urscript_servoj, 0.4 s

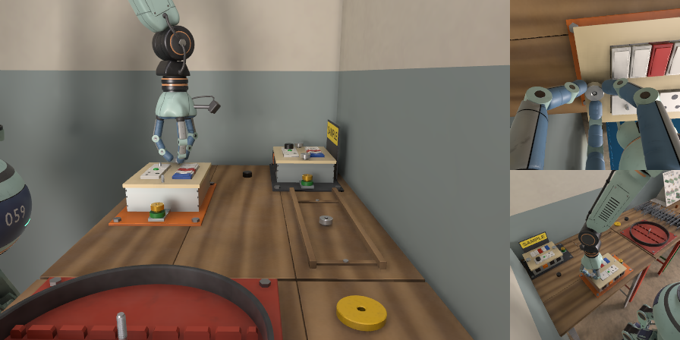R joints -26 24 121 -6 29 162, 356 186 84, 0 0 -100, -64 -77 0, 23, tips 0 -20 147, 17 9 147, -16 10 146. Torso joints 288. Base. Camera 464 -718 271, 8 97 -24, 100 -8 0
servoj([-0.4624, 0.4165, 2.1092, -0.1083, 0.5096, 2.8232])
rq_move(214)
set_thumb([0.000, -0.020, 0.147])
set_index([0.017, 0.009, 0.147])
set_middle([-0.016, 0.010, 0.146])
set_torso([0.288])
set_base([0.000, 0.000, 0.0000])

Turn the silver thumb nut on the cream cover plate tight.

servoj([-0.4634, 0.4095, 2.1078, -0.1103, 0.5188, 2.2970])
rq_move(200)
set_thumb([0.000, -0.023, 0.146])
set_index([0.020, 0.011, 0.146])
set_middle([-0.020, 0.012, 0.146])
set_base([0.000, 0.000, 0.0001])
